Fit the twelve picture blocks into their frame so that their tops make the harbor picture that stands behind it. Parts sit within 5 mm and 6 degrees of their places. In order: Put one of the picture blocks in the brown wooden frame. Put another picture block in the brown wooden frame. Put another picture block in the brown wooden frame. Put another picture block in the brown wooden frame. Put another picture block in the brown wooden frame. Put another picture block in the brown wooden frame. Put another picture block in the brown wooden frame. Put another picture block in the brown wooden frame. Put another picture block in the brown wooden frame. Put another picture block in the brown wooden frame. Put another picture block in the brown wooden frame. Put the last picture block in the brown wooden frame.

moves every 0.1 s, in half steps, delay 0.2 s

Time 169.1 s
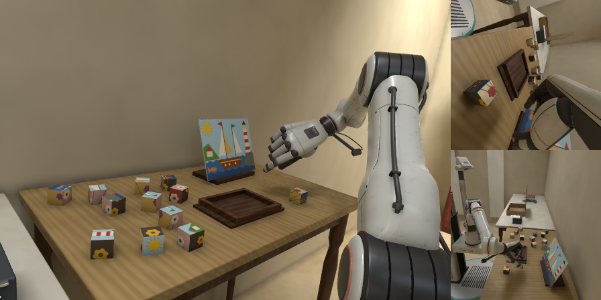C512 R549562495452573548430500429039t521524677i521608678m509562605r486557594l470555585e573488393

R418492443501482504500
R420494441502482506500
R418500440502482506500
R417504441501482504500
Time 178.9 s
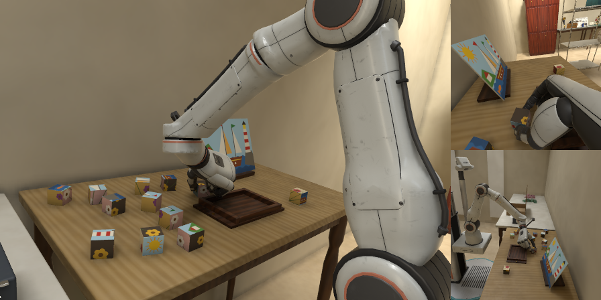C512 R494577474475576560592499539021t521537677i522597678m509564589r485561580l469560572e539472358

Rt500494500i500505500m500499502r500499502l500499502
Rt500492500i500508500m500499508r500500505l500500504
Rt500493500m500497511r500499506l501497507
Ri499503500m500498510r500499504l502496506
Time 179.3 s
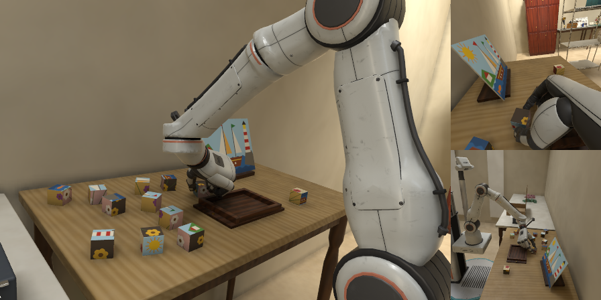C512 R494577474475576560592499539029t521532677i522602678m509563592r485561582l468559575e539472358

Rm500500507r501496506l501498506
Rm500501504r500497505l501499504
Rm500501503r500498505
Rr500500503l501500502
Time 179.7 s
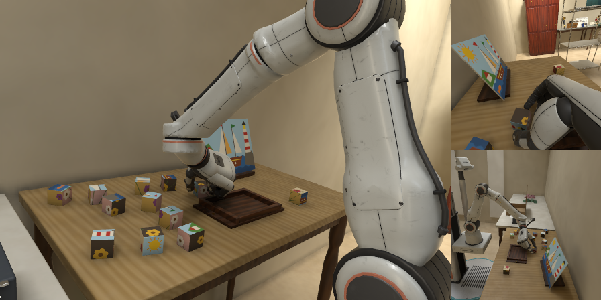C512 R494577474475576560592499539034t521528676i521605678m509562604r486557590l469556582e539472358

Rr500500503
hold
hold
R500484500
R500468500497498500500t500498500i500502500
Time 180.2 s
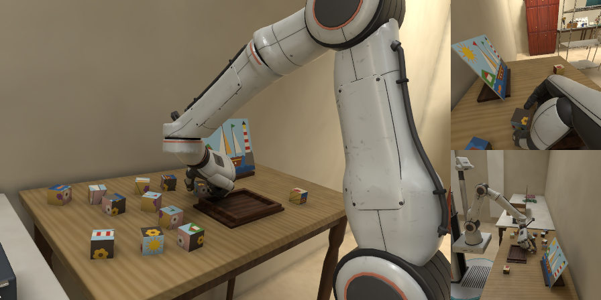C512 R494577474475576560592499539034t521528677i521605678m509562605r486557594l470555584e539472358

R500450500493494498500t500497500i500503500
R500444500491488495500
R497456503487482493500
R495476504482478491500
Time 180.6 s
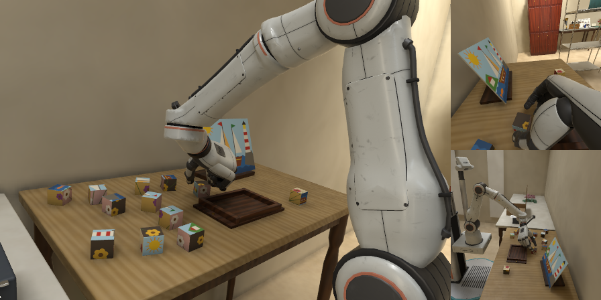C512 R494569474474579555590499544038t521525676i521608678m509562605r486557594l470556584e543470354

R493490503480476488500
R493494503479474486500
R493494503480472485500
R494494502482474484500
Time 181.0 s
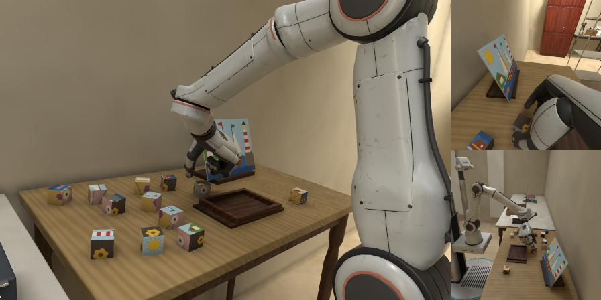C512 R492566474473589538581499559038t521525676i521608678m509562605r486557594l470556584e545470354

R491494502482474484500
R490494503482474484500
R490496503483472483500
R488496502484472480500
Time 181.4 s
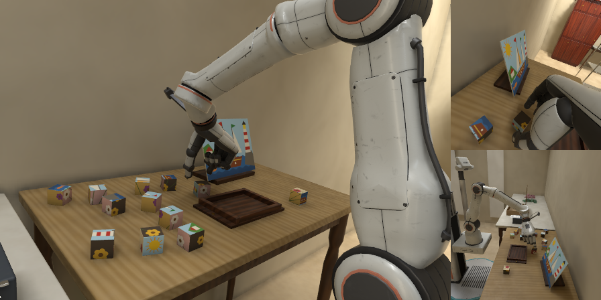C512 R490565474479596520567500574038t521525676i521608678m509562605r486557594l470556584e544471356

R490496500485472478500
R489496499488474479500
R487498500488474479500
R487498500488474479500
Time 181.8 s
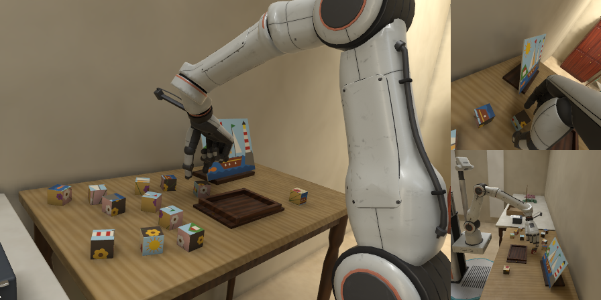C512 R489565474492600505551499586038t521525676i521608678m509562605r486557594l470556584e541472360

R489498499490472478500
R489498499492472478500
R489500499494474477500
R487502497494474477500
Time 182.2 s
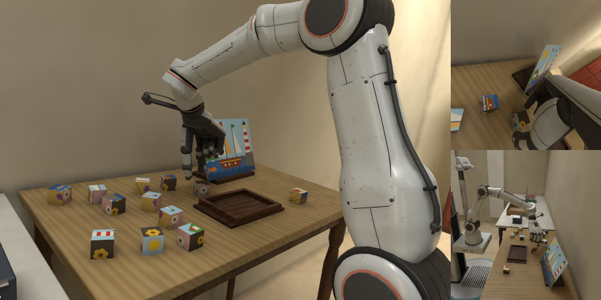C512 R486565473509600497532500595038t521525676i521608678m509562605r486557594l470556584e537474364

R486500496494474477500
R487500497496474475500
R486502496498474476500
R488502494498472476500
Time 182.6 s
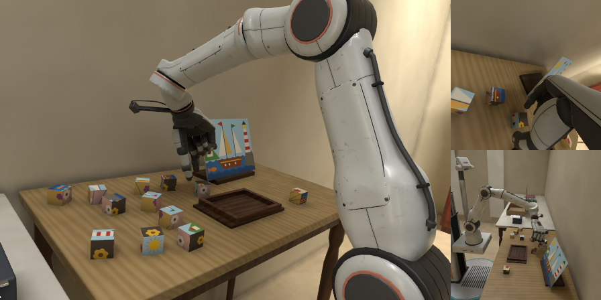C512 R485565473529596496513500599038t521525676i521608678m509562605r486557594l470556584e533476366

R488502494500472474500
R488502494501474476500
R489502493504474476500
R489502493504474476500
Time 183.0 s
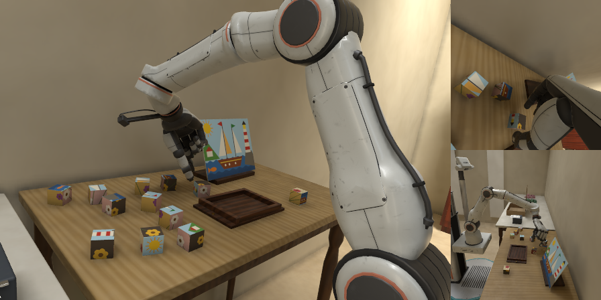C512 R483566472545589503494500600038t521525676i521608678m509562605r486557594l470556584e530478367

R488504492504474476500
R489504493507474477500
R492504493507476479500
R494502492506480482500
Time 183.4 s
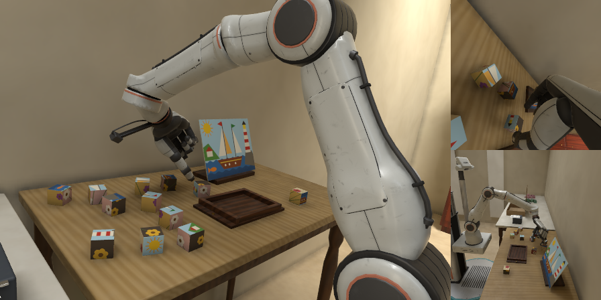C512 R480566472560578518472500596038t521525676i521608678m509562605r486557594l470556584e528478365

R496502495506486488500
R497500497502492493500
R500500497500496497500
hold
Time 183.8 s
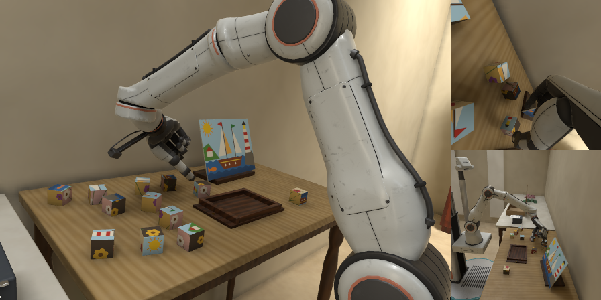C512 R479566471565571527461500592038t521525676i521608678m509562605r486557594l470556584e527478363

hold
hold
R518516506
R534534514t500501500i500498499
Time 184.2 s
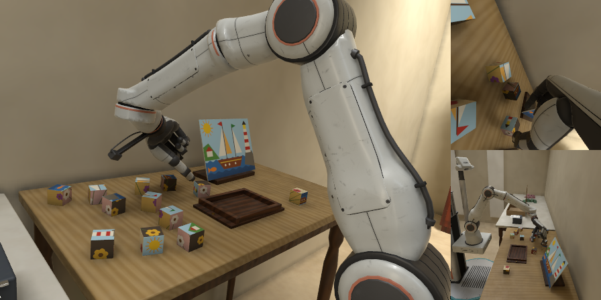C512 R479567471565570528461500592038t521525676i521608678m509562605r486557594l470556584e527478363

R541544516500498500500t500505500i500494499m500500499r500501499l500500499
R537540511t500503500i500497500m499500500r500501500l500500501
R530530509t500505500i500496500l500500501
R522520508501500502500t501506499i501495499m500500499r500500499l500500499
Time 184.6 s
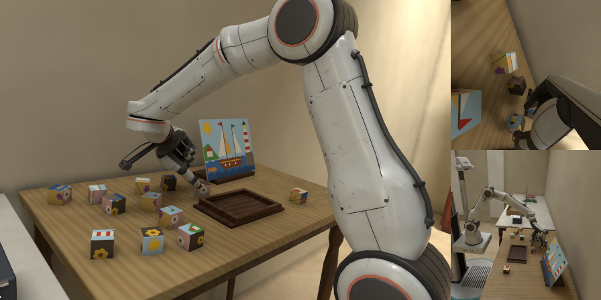C512 R487575474565570528460500592033t521528677i521604678m509562605r486557593l470556584e528478365

R511510504t500501500i500498500m500500501r500499500l501500500
Rt500504500i500496500m500499500r500500499l501500499
R502498499t501511498i501489498m500500496r500501496l501501497
Rt500502500i499498500m500500501r500500501l500500501
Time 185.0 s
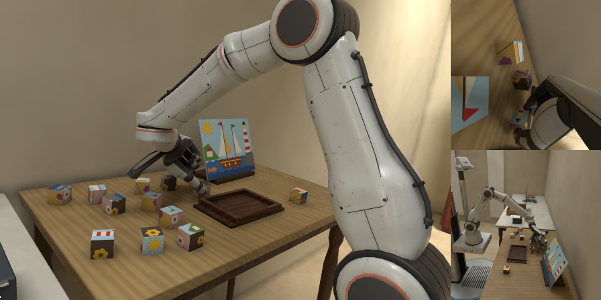C512 R489578475565571528460500592028t521532676i522601678m509562605r486557593l470556584e529478366

Rt500504501i499496501l500500502
Rt500503500i500497500m500500502r500500501l500500501
Rt501515497i502486497m500500496r500500496l500500496
R502496499t502521494i503480494l501500496
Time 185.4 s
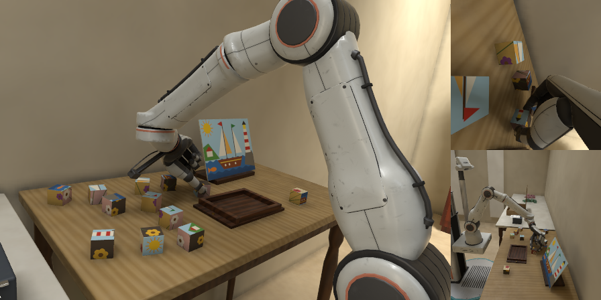C512 R489578475565571528460500592019t522538677i522596678m509561605r486557594l470556585e529478366

R502484499503500503500m500500495r500500496l501501496
R502466499505502506500t501521494i502479494m500500495r500500496l501501496
R506442498509506511500t501520495r500500496
R509428498511512517500m500500496r500501496l500501497
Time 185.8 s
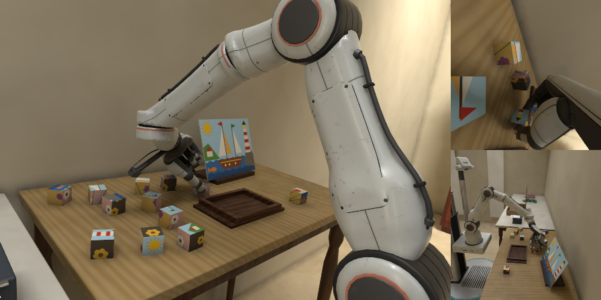C512 R489575475564571529461497592017t522540676i522595677m509562598r486557588l470557579e530477364

R514440499511518520500m500500496r500501496l500501497
R516464500509522518500
R516484500509526518500m500501496r499501497l500501497
R517490499509528518500
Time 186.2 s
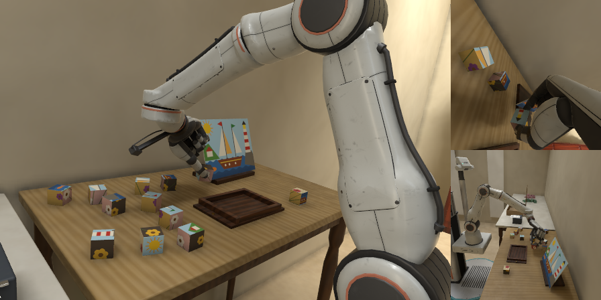C512 R491563475557577528473485595017t522539676i521595677m509561593r486558583l470558575e535474360

R519494498508528517500m500501497r499502498l500501498
R517494499508528517500m500502498r500502498
R517494499510528515500
R519494498510528515500
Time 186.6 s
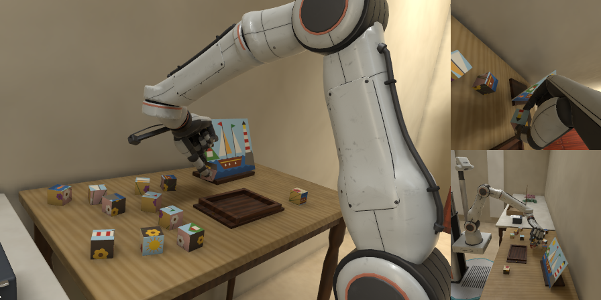C512 R494562475552583523493478597018t522539676i521595677m509563590r486559581l469559573e535474360

R519494498510528515500
R519494498511528517500
R519494498511528517500
R519494498511528514500
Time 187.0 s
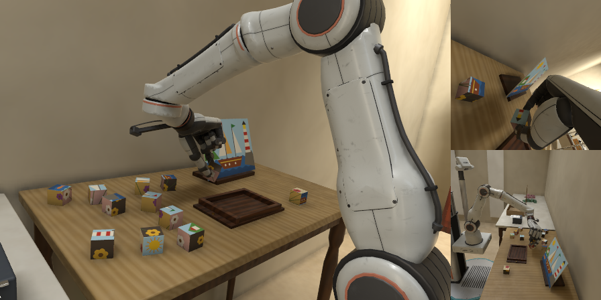C512 R497562474545587519517471594018t522539676i521595677m509564589r486560580l469559572e535474361

R516494497511526514500
R516494497511526514500
R517494496511528514500
R517496496513528513500
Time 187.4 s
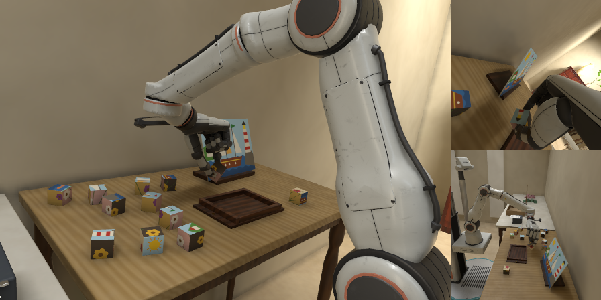C512 R501561474537591519542466584018t522539676i521595677m509564589r486560580l469559572e534475362

R517496496514528514500
R517496496514528514500
R517496496513528513500
R517498496514528512500
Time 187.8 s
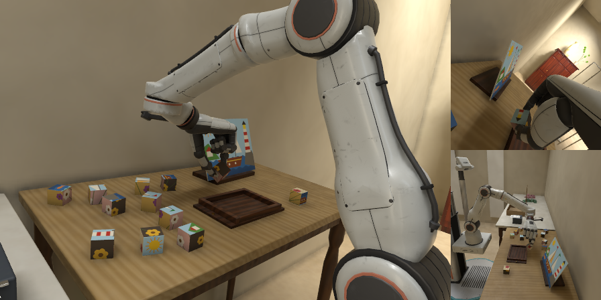C512 R504560473531593521562464569018t522539676i521595677m509564589r486560580l469559572e534475363

R519498495514528512500
R519498495514528512500
R517498496514528512500
R515498496514528512500
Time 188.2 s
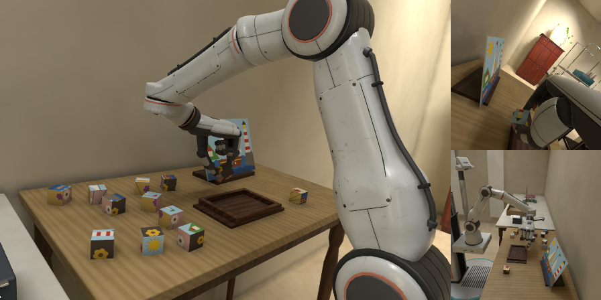C512 R507560473527593525577464553018t522539676i521595677m509564589r486560580l469559572e533476365

R515498496515528509500
R516500495515528509500
R516502495515528509500
R516500495516528507500
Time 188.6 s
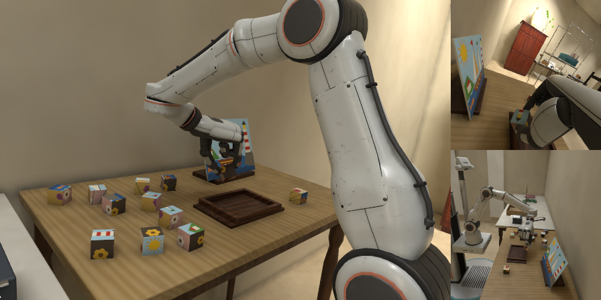C512 R510560472525592530589465531018t522539676i521595677m509564589r486560580l469559572e532477367

R516502495516528507500
R515502496516528507500
R515500496516528507500
R515502496516528507500
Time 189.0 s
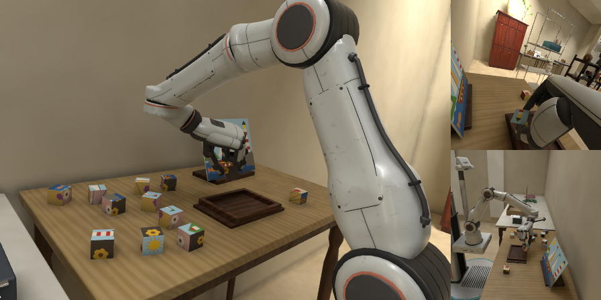C512 R513560472527589537595470504018t522539676i521595677m509564589r486560580l469559572e530479370

R515502496518530506500
R515502496518528506500
R515502496518528506500
R513502494517528505500
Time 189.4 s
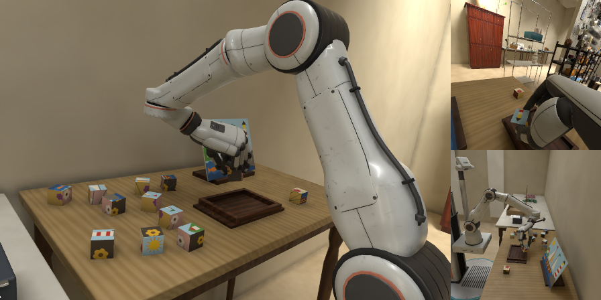C512 R516561471531585543595476479018t522539676i521595677m509564589r486560580l469559572e528481373

R512502496517528505500
R513502497518528503500
R515502496518528503500
R515502496518528503500
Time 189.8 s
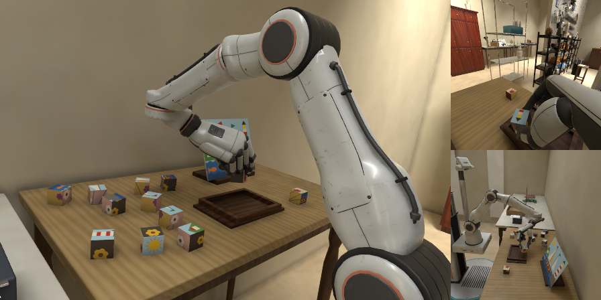C512 R519561471537581546590483460018t522539676i521595677m509564589r486560580l469559572e526483375

R512502496518530503500
R510502497518528503500
R510502497515526503500
R512500498515522503500
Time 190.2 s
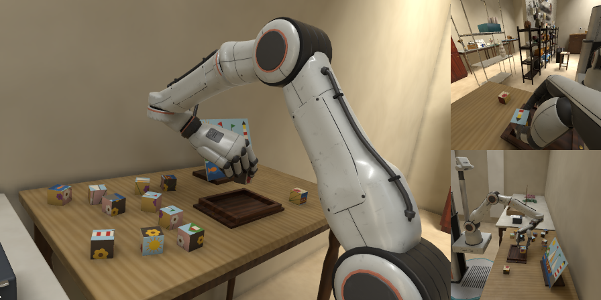C512 R522562470545575549579492439018t522539676i521595677m509564589r486560580l469559572e525486379

R509500498511516501500
R506500498506510501500
hold
R502498499501502502500
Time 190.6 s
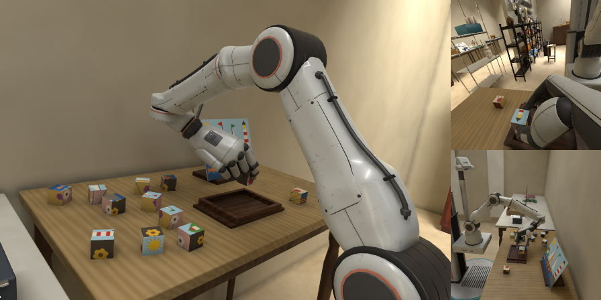C512 R524562470552571548569499427018t522539676i521595677m509564589r486560580l469559572e524489382

hold
hold
R500516503500498500500
R499536506499498498500
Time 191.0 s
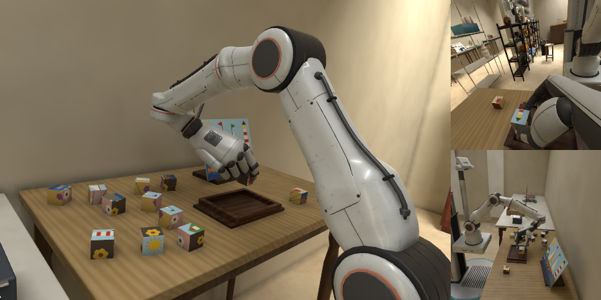C512 R524562470552571548568500427018t522539676i521595677m509564589r486560580l469559572e524489383

R501544507
R502540509
R502530506
R501522507
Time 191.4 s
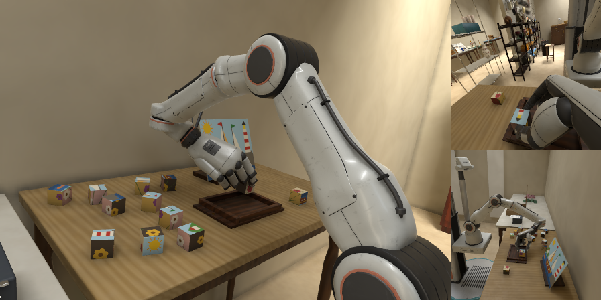C512 R524570472552570548568499427018t521539676i521595677m509564589r486560580l469559572e522492386

R502512506
R501508504t501516496i503485496r499501499
R501504502t500505499i501495499r500501500
Rt500499500i499500500r500499500
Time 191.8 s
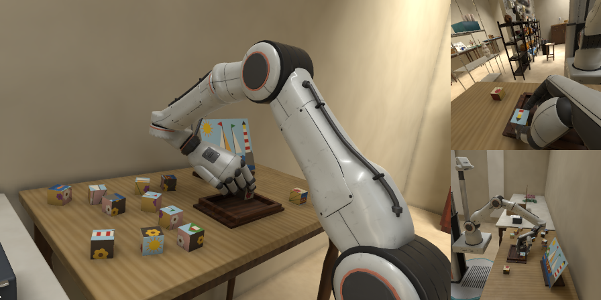C512 R524574473552570548568499427018t521539676i521595677m509564589r486560580l469559572e521494387

Rt500498500i499501500r500499500
Rt500498500i500501500
Rt500498500i500502500
Rt500495500i500504500m500499502r500500502l500499502
Rt500495500i500505500m500499508r500497504
